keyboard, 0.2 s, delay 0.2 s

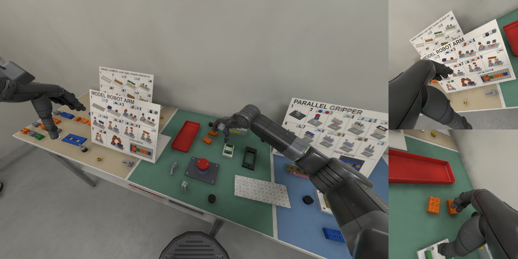R 136 523 480, 0 100 0, -47 0 89, 72, tips 15 3 125, 23 90 126, 7 90 125, -10 40 66, -22 39 60. L -359 260 298, 0 100 0, 0 0 -100, 96, tips 15 12 123, 21 -106 124, 4 -106 125, -13 -107 122, -28 -104 102. Base. Head 0 45. Camera 1469, 0 71 71, 100 0 0

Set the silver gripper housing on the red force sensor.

R> d24 r9 w28 e7
